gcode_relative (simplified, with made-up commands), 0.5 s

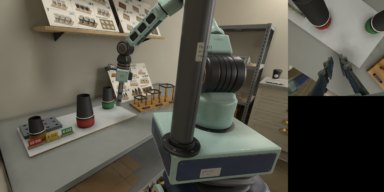R 428 276 138, 4 13 -99, 100 -6 3, 21. Camera -369 276 445, 93 -16 -33, -16 -99 4

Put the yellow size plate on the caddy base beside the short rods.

G91 G1 X-66.9 Y95.1 Z-14.0 A-1.1 B0.7 C14.3 S21.1
